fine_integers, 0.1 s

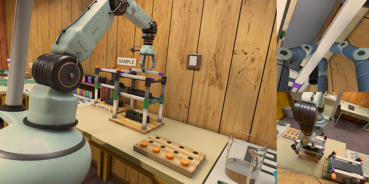R 559 66 335, 0 0 -100, 100 0 0, 25, tips 0 -20 147, 18 11 146, -18 11 147. Base. Camera -312 -557 401, 78 60 -19, 62 -78 8
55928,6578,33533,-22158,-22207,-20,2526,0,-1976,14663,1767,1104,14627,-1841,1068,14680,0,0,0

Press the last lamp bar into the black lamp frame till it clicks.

56443,6535,32433,-22225,-22211,-77,1042,0,-1160,14310,1148,552,14297,-1075,433,14309,-9,3,0
